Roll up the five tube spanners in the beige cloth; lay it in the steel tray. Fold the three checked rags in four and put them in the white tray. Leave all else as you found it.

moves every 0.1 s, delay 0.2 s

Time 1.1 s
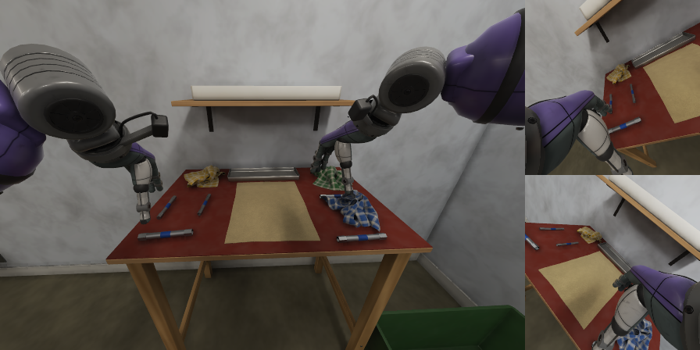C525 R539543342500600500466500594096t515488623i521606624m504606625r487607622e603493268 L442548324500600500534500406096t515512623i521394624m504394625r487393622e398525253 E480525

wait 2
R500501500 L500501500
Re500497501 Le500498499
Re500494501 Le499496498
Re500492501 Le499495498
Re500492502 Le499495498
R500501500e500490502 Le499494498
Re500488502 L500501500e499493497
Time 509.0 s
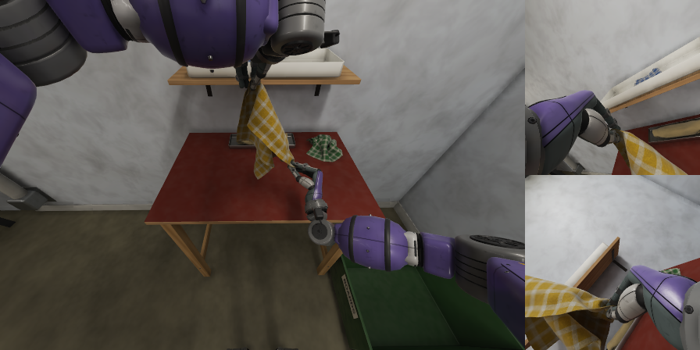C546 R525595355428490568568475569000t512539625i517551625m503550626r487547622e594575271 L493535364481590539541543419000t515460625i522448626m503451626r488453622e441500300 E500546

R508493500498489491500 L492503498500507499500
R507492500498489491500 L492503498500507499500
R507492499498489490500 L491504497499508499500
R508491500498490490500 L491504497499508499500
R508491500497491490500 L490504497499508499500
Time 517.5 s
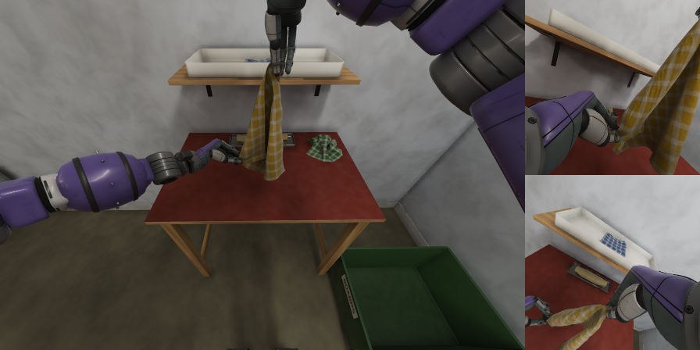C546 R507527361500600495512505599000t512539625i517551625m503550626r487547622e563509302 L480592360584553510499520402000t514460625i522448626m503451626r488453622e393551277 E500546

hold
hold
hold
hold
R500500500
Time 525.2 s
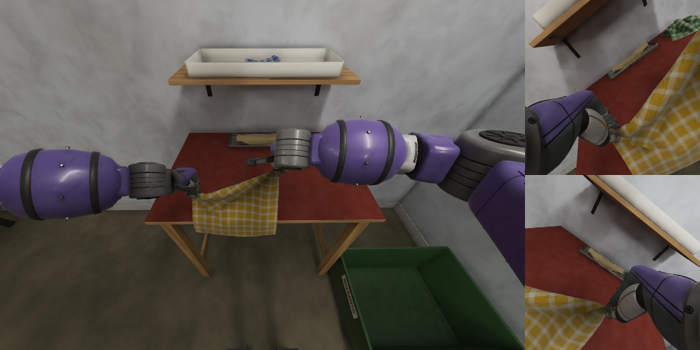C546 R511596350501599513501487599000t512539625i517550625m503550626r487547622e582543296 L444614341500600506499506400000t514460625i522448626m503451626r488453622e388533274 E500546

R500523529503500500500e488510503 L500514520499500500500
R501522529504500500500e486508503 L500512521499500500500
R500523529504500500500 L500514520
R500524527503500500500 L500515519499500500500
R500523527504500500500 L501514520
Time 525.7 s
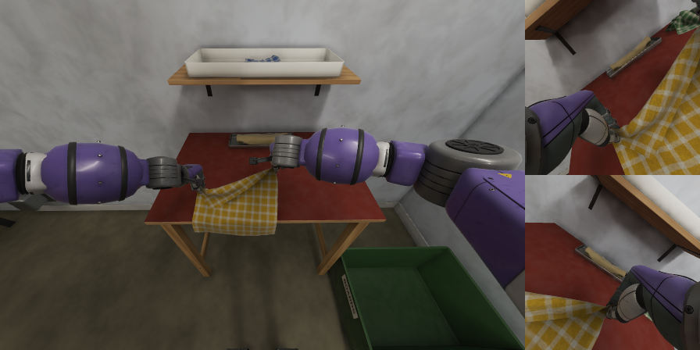C546 R511607366501598518501482598000t512539625i517550625m503550626r487547622e576548298 L444620352500600504499504400000t514460625i522448626m503451626r488453622e394535282 E500546

R500524528504500500500 L501514521499500500500
R500524528504500501500 L500514520
R501523528504500501500 L500514520499500500500
R500523527504500500500 L500514519
R500519522503500500500 L500512516499500500500
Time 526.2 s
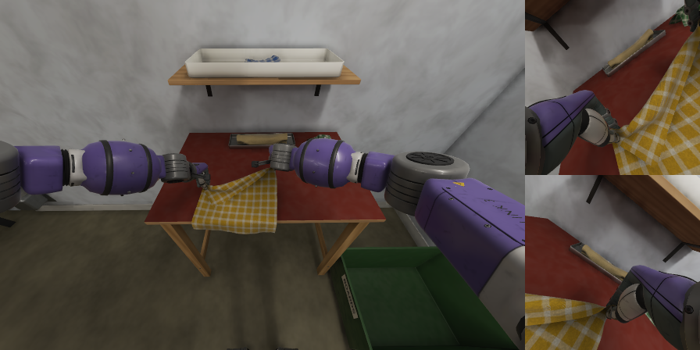C546 R511619381500597523501477597000t512539625i517550625m503550626r487547622e566555299 L444628362500600502498502400000t514460625i522448626m503451626r488453622e402539289 E500546

R500513516503500500500 L500508511
R500507509 L500503507e508500505
Le503498503
hold
hold
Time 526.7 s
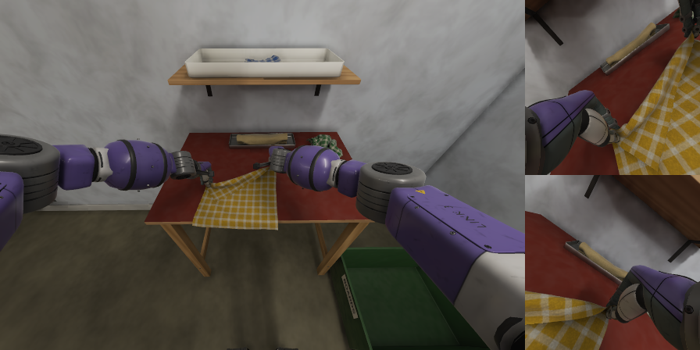C546 R511628391501596528501472596000t512539625i517550625m503550626r487547622e555561299 L444633369500600500498500400000t514460625i522448626m503451626r488453622e409542293 E500546

hold
hold
hold
hold
hold
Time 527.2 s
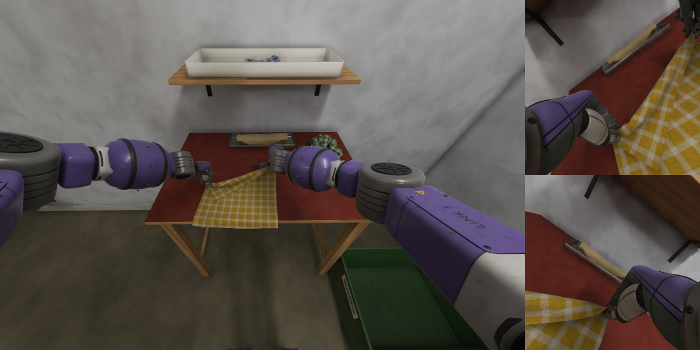C546 R511628391500596528501472596000t512539625i517550625m503550626r487547622e555561299 L444633370500600500499500400000t514460625i522448626m503451626r488453622e409542294 E500546

hold
R500501501 Lt503475490
R500502501t505515494i503492497m501500498r499508501 L500500502t502485494i498507497m501500498r499493501
R500502502t503493499i503510501m500517501r499522502e496498501 L500499503t501507499i499488501m500483501r499482502
R500501502501500500500t503477499i502526501m501528500r500530501e496498501 Lt501525500i499476500m501472500r499468500
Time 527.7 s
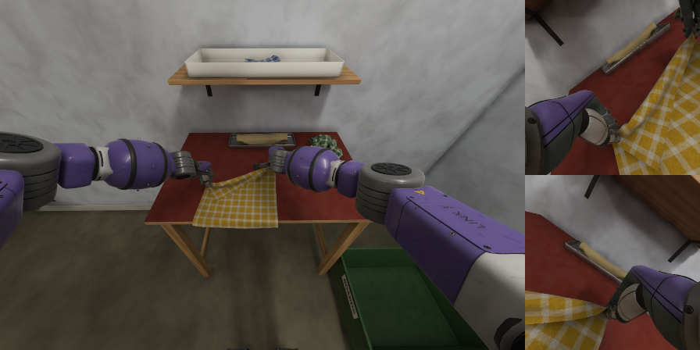C546 R511628391500596528501472596000t512539625i517550625m503550626r487547622e555561299 L444633370500600500499500400000t514460625i522448626m503451626r488453622e409542294 E500546

R500499502t502473500i501531500m500524501r500525499 L500498502t501529500i500477500m501476500r500473500
R500498500501500500500m501516499r502514498 L500497501i500480499m501484499r501486498
R500492498502500500500t500491500m500508499r501507498 L500492500502500500500t500509499i500491499m501492499r501493498
R500485495503500500500 L499486498506500500500
R500479490504500500500 L499480495509500500500r500497500
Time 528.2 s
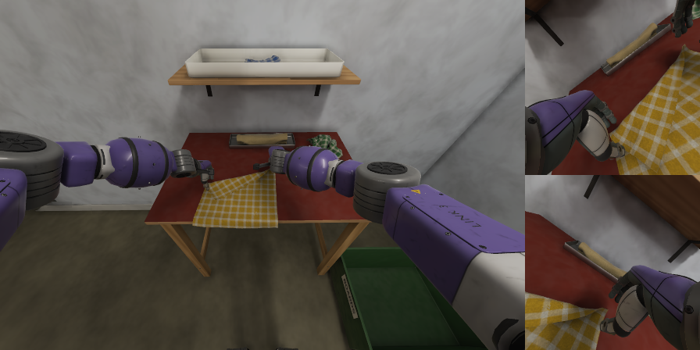C546 R511628392500596529501471596047t515515625i521578626m504576626r487578622e554560300 L444633371500600500498500400047t515485625i521423626m504424626r487422623e410541294 E500546

R500477484506501500500r500501500 L498477491512500500500m500499500
R500484476508500500500 L498481485513500500500
R500493468509500500500e526505492 L498489480514500500500
R500499464509500500500 L498496476514500500500
R499501463510500500500 L498500474514500499500e481514476
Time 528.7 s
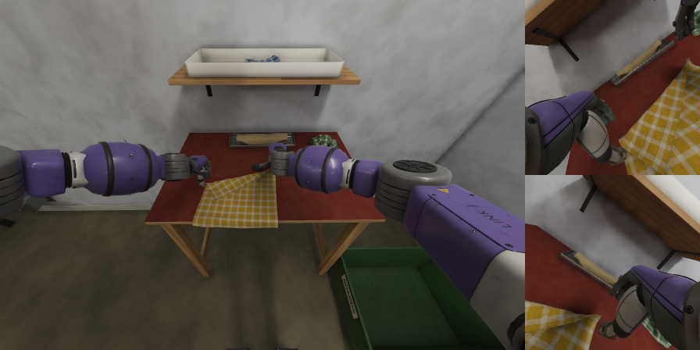C546 R511619387501593537501463593053t515513624i521581626m504581625r488581621e565559298 L443624369500599515498515401053t515487624i521419626m504419625r488418622e400541287 E500546

R499503462510500500500 L498502472513500499500
R499503462510500500500 L498502472513500500500
R500503461510500500500e511514487 L498502472514500500500
R500503461511500500500e509513488 L498502472514500500500
R499503463511500499500e506514488 L498502473513500500500
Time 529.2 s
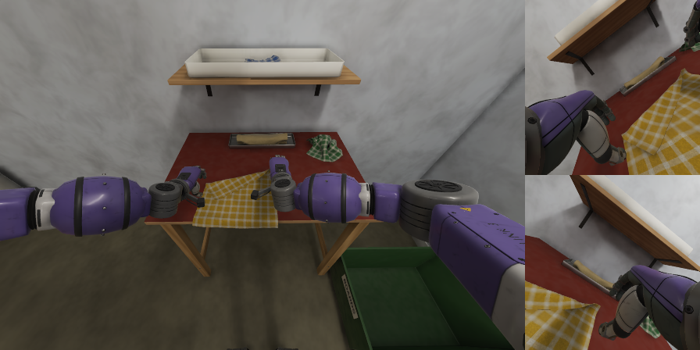C546 R511618367501584554501446584053t515513624i521581626m504581625r488581621e576565291 L442621355500591541499541409053t515487624i521419626m504419625r488418622e390549274 E500546

R500505463510500499500e504516487 L498503473513500500500
R500506463510500500500e502516486 L498503473514500500500
R500508462510500500500e500518486 L498505472514500500500
R499511465510500500500e496519486 L498507473513500500500
R499515466510500499500e493520486 L498511474513500500500
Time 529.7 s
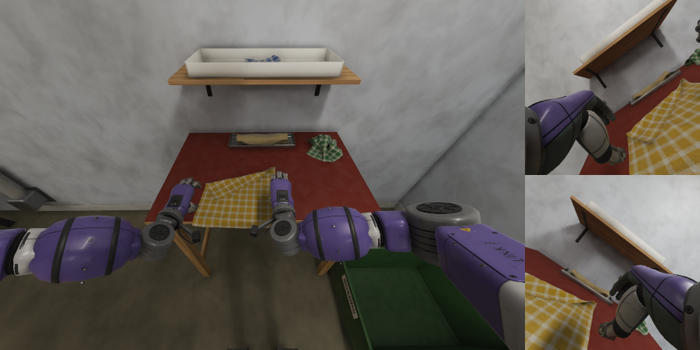C546 R511619347501572569501431572053t515513624i521581626m504581625r488581621e579573284 L441622342500578562499562422053t515487624i521419626m504419625r488419622e386555264 E500546

R499516466511500499500e491520485 L498513474513500500500
R500518466511500500500e490521484 L498516474513500500500
R500518467511500500500e491522481 L498516474514500500500
R499518468511500500500e491525474 L498517474514500500500
R500520474510500500500e490526471 L498519479513500500500
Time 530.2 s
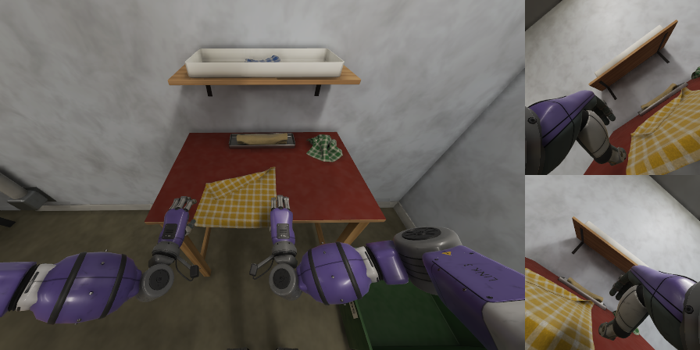C546 R510626329501557582501418557053t515513624i521581626m504581625r488581621e576583277 L440626329501561579499579439053t515487624i521419626m504419625r487419622e388564260 E500546

R500525481510500500500e487525471 L499523485512500500500
R500531491511500500500e480524472 L499530493512500500500
R500533499511500500500e472521476 L500532501512500500500
R500530502508500500500 L500529504509500500500
R500522503506500500500 L500522504506499500500
